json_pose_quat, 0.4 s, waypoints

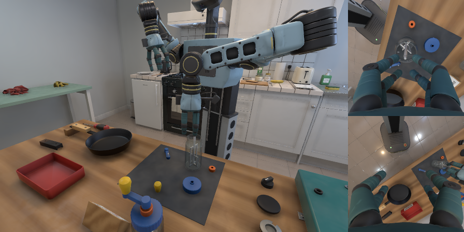R 346 -46 344, -12 17 -98, 17 97 15, 80, tips 19 -48 132, 19 49 132, -19 49 132, -19 -49 132. L 418 228 156, -2 -1 -100, 71 70 -2, 25, tips 19 20 131, 19 -21 131, -19 -16 131, -19 16 131. Base. Camera 787 578 410, -60 -71 -37, -76 64 1
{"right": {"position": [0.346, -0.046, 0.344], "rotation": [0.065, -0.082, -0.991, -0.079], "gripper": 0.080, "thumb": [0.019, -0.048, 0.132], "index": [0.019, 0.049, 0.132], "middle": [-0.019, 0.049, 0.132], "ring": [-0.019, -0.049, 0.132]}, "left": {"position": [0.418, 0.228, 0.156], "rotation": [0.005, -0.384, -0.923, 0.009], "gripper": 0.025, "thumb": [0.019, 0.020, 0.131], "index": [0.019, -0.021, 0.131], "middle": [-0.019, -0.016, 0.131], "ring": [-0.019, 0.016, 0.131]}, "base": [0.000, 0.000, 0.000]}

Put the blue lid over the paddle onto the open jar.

{"right": {"position": [0.351, -0.014, 0.303], "rotation": [0.140, -0.185, -0.955, -0.183], "gripper": 0.065, "thumb": [0.019, -0.045, 0.130], "index": [0.019, 0.046, 0.131], "middle": [-0.019, 0.046, 0.131], "ring": [-0.019, -0.046, 0.131]}, "left": {"position": [0.418, 0.228, 0.258], "rotation": [0.004, -0.347, -0.938, 0.005], "gripper": 0.070, "thumb": [0.019, 0.043, 0.131], "index": [0.019, -0.043, 0.131], "middle": [-0.019, -0.043, 0.131], "ring": [-0.019, 0.042, 0.131]}}
